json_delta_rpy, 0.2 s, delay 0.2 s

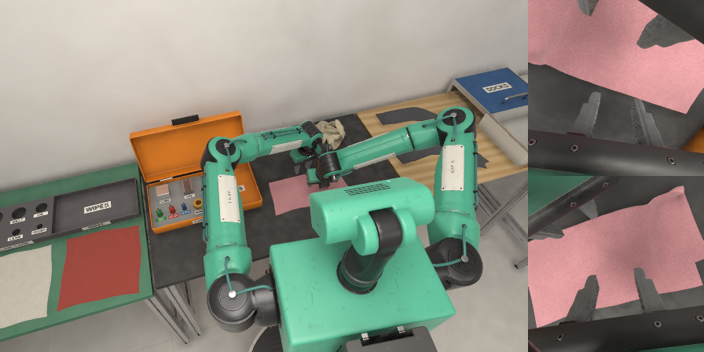R 565 -107 77, 34 1 -94, -4 -100 -3, 44. L 649 -70 73, 8 3 -100, -28 96 0, 39. Base. Camera -169 224 1142, 60 -10 -79, -17 -98 0

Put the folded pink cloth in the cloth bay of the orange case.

{"right": {"position": {"x": -1.0, "y": 0.5, "z": -0.1}, "rotation": {"roll": -0.1, "pitch": -0.1, "yaw": 0.5}, "grip": 0.41}, "left": {"position": {"x": 0.1, "y": -0.7, "z": -0.2}, "rotation": {"roll": 0.0, "pitch": -0.1, "yaw": -0.5}, "grip": 0.42}}
